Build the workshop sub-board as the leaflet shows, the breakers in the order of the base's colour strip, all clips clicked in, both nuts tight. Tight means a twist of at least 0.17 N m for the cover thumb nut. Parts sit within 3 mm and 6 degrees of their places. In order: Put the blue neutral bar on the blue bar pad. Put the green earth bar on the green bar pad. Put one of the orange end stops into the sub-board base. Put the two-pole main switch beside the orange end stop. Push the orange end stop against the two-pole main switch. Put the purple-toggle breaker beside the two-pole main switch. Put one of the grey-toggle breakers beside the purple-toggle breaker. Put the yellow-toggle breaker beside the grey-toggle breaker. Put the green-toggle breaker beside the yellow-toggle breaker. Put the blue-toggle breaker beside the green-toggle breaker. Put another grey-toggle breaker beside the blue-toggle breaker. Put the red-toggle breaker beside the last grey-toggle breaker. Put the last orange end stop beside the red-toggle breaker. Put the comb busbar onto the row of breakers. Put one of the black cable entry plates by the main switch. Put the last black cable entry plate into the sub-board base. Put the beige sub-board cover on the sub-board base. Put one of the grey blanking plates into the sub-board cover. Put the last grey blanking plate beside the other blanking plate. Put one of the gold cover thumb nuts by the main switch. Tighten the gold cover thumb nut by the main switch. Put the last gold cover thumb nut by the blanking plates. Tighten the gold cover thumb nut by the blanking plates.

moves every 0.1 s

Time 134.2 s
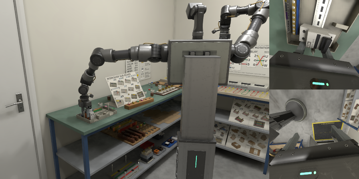C514 R671526658500600500554500584110e713455610 L403648623500600501576500435048e439530598

L500495500
hold
hold
hold
L501500500
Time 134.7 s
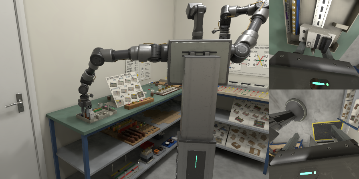C514 R671526658500600500554500584110e713455610 L402648622499600500576500435048e439530598

L500502500501500499514
hold
hold
hold
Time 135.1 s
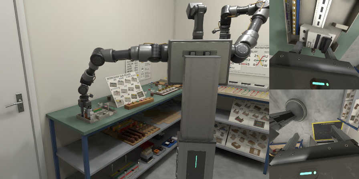C514 R672526658500600500554500584110e713455610 L402648623500600501576500435063e439531598

L500500500
L500493499
L501483500e497489487
L501468500e497482479
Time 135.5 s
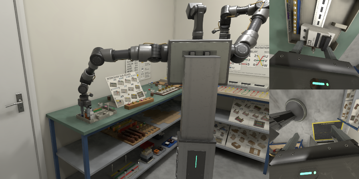C514 R671526658500600500554500584110e713455610 L402645623500600501576501435062e438529596

L502458500500499500503
L506452502500498500500
L514453505500496500500
L529469511499493500500
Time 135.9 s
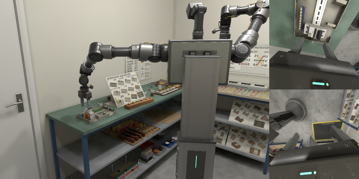C514 R672526658500600500554500584110e713454610 L405628623500600501578501437065e438521585

L543486517499489500500
L553498522500487499500
L554500522500486499500e500506500
L554500521500486499500
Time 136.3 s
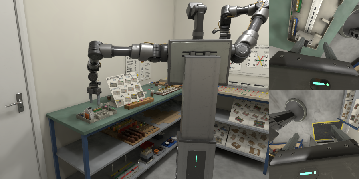C514 R672526658500600500554500584110e713455610 L423624631500600501587501451065e438519582

L553500520500486500500
L553500520500486500500
L554500521500486499500
L554500521499486499500
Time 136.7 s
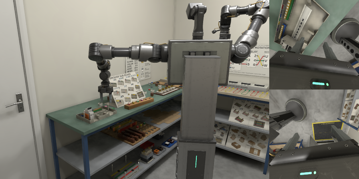C514 R672526658500600500554500584110e713455610 L444624638499600501595501468065e438522587

L553500521499486500500
L554501521500486500500
L552500520500487499500
L548500518500488499500
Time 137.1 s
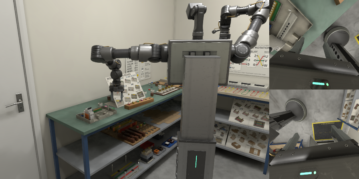C514 R672526658500600500554500584110e713455610 L465624647500600500599500486065e439526600

L542500516500489500500
L532500512500491500500
L520500508
L509500504500498500500
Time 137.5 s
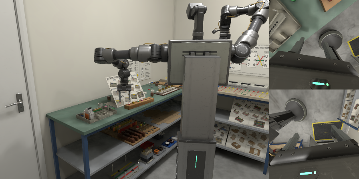C514 R672526658500600500554500584110e713455610 L478624651500600500600500498065e441530611

L502500500500499500500
hold
hold
hold
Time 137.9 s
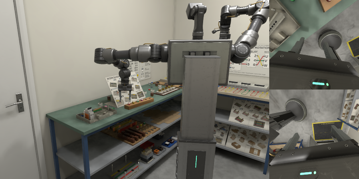C514 R672526658500600500554500584110e713455610 L479624652500600500600500499065e441531612

B501500499
B505500498
B511500495
B517500493
